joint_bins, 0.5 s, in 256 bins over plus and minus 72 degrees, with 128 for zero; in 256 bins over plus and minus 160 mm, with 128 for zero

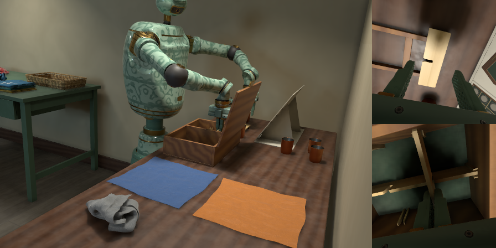R joints 74 35 -93 102 98 -94 10, 429 -143 72, 0 0 -100, 100 -4 0, 4. L joints 89 40 -106 96 -121 83 122, 472 204 101, 0 -1 -100, 100 -4 0, 61. Torso joints 385. Base. Camera 846 -1551 516, -37 89 -28, 91 40 7

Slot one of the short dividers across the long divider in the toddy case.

125 127 128 125 125 130 126 0 128 128 128 128 128 128 128 141 128 128 128 128
